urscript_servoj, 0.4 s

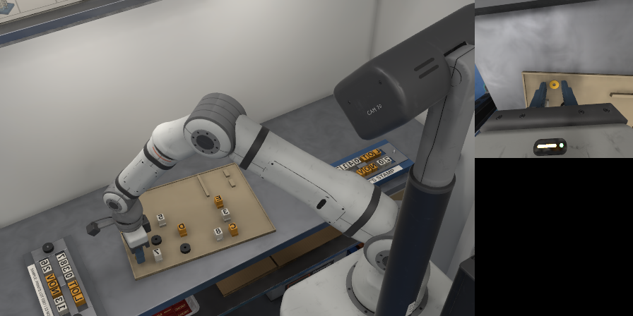R joints -39 58 85 1 37 129, 539 384 23, 0 1 -100, 100 -2 0, 30. Torso joints 586. Base. Camera -361 558 1159, 64 -34 -68, -50 -86 -4
servoj([-0.6733, 1.0098, 1.4803, 0.0092, 0.6496, 2.2533])
rq_move(186)
set_torso([0.586])
set_base([0.000, 0.000, 0.0000])

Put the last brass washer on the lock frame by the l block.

servoj([-0.6724, 1.0226, 1.4728, 0.0093, 0.6448, 2.2436])
